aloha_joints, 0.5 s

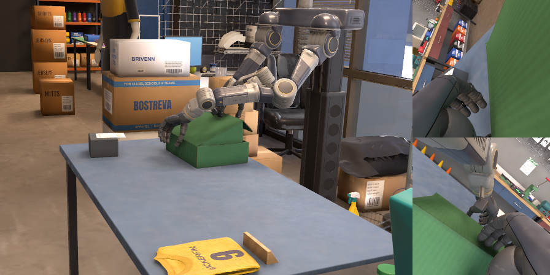R joints -5 36 -74 98 -20 -94 73, 438 92 961, 33 1 -94, 94 4 34, 59, tips 15 9 125, 21 84 125, 4 83 126, -13 84 122, -28 86 109. L joints 15 55 -54 40 75 -47 -73, 683 83 869, 31 1 -95, -35 93 -11, 40, tips 15 -19 124, 21 -74 126, 4 -75 125, -13 -75 122, -28 -77 109. Torso joints 646. Base. Camera 1442 1994 1385, -42 -88 -23, -91 42 3
[0.269, 0.955, -0.940, 0.702, 1.311, -0.817, -1.276, 0.42, 0.015, -0.019, 0.124, 0.021, -0.074, 0.126, 0.004, -0.075, 0.125, -0.013, -0.075, 0.122, -0.028, -0.077, 0.109, -0.085, 0.630, -1.286, 1.709, -0.356, -1.638, 1.281, 0.61, 0.015, 0.009, 0.125, 0.021, 0.084, 0.125, 0.004, 0.083, 0.126, -0.013, 0.084, 0.122, -0.028, 0.086, 0.109, 0.646, 0.000, 0.000, 0.000]

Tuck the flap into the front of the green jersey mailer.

[0.268, 0.956, -0.940, 0.700, 1.312, -0.817, -1.277, 0.42, 0.015, -0.019, 0.124, 0.021, -0.073, 0.125, 0.004, -0.075, 0.125, -0.013, -0.075, 0.122, -0.028, -0.077, 0.109, -0.048, 0.597, -1.362, 1.668, -0.490, -1.564, 1.344, 0.61, 0.016, 0.011, 0.124, 0.021, 0.084, 0.125, 0.004, 0.084, 0.125, -0.013, 0.084, 0.122, -0.028, 0.086, 0.109, 0.646, 0.000, 0.000, 0.000]
